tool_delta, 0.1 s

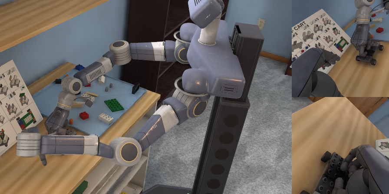R -242 1065 1290, 0 100 0, -40 0 -92, 8, tips 17 31 106, 18 63 107, 6 45 62, -10 43 56, -22 42 51. L -267 929 1068, 13 94 33, 45 24 -86, 96, tips 15 12 123, 21 -106 124, 4 -106 125, -13 -107 122, -28 -104 102. Base. Camera 1098, 6 53 84, 99 -11 0

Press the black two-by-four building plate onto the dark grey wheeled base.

R500498501501500500492t501509497i502491497m500500500r500500500l500500500 L500500500 B500500500
